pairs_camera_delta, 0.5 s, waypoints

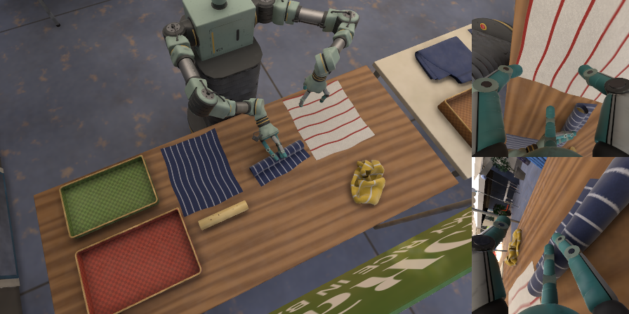R 192 -9 1234, 43 90 8, -20 0 98, 54, tips 0 -76 147, 11 6 154, -15 6 155. L 349 -283 1284, -1 37 93, 96 26 -9, 99, tips 0 58 147, 50 -29 147, -50 -29 147. Base. Camera 1203, 1 -37 -93

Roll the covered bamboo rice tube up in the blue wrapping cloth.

R: position x=+12 y=+23 z=-3 rotation rx=+0.4 ry=-0.4 rz=+0.7 grip=+4 thumb thumb_x=+0 thumb_y=+0 thumb_z=+0 index index_x=+3 index_y=+6 index_z=+1 middle middle_x=+0 middle_y=+2 middle_z=+0 | L: grip=+1 thumb thumb_x=+0 thumb_y=+0 thumb_z=+0 index index_x=+0 index_y=+0 index_z=+0 middle middle_x=+0 middle_y=+0 middle_z=+0 | base forward=+0 left=+0 turn_left=+0.0
